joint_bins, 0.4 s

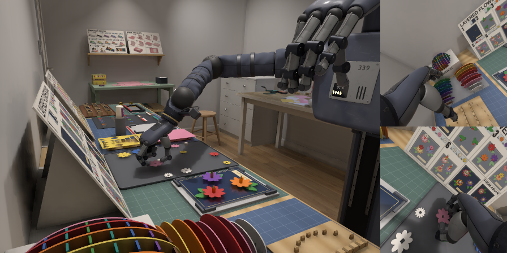R joints 85 49 -101 92 54 -49 56, 634 -249 21, 0 0 -100, 100 5 0, 19, tips 17 23 106, 17 69 107, 7 44 68, -10 40 61, -21 40 55. L joints 77 33 -35 103 51 -115 40, 564 206 315, 0 0 -100, -100 0 0, 96, tips 15 12 123, 21 -106 124, 4 -106 125, -13 -107 122, -28 -104 102. Torso joints 645. Base. Camera 896 445 345, -46 -85 -26, -88 48 2

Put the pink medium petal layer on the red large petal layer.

144 121 125 143 150 130 100 41 128 128 128 128 128 128 128 128 127 128 129 127 128 128 128 129 128 128 127 128 128 128 255 128 128 128 128 128 128 128 128 128 128 128 128 128 128 128 127 128 128 128
